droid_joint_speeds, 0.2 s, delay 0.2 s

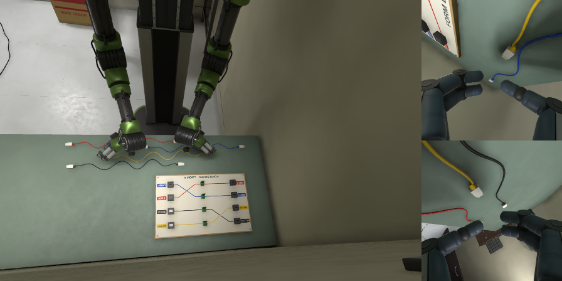R joints -16 2 73 -20 -110 51, 410 -271 68, 16 -74 -65, 90 -16 41, 24, tips 0 -21 129, 12 20 131, -12 20 131. L joints -22 0 77 -11 -110 62, 386 225 67, 14 71 -69, -85 -27 -46, 24, tips 0 21 130, 12 -20 131, -12 -20 131. Torso joints 800. Base. Camera 844 -7 1162, -41 19 -89, 7 98 18

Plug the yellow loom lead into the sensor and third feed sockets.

[0.07, 0.28, -0.61, 0.09, 0.08, 0.03, 0.81, 0.000, 0.000, 0.000, 0.000, 0.000, 0.000, 0.000, 0.000, 0.000, 0.06, 0.31, -0.66, 0.09, 0.02, -0.02, 0.81, 0.000, 0.000, 0.000, 0.000, 0.000, 0.000, 0.000, 0.000, 0.000, 0.000, 0.000, 0.000, 0.00]
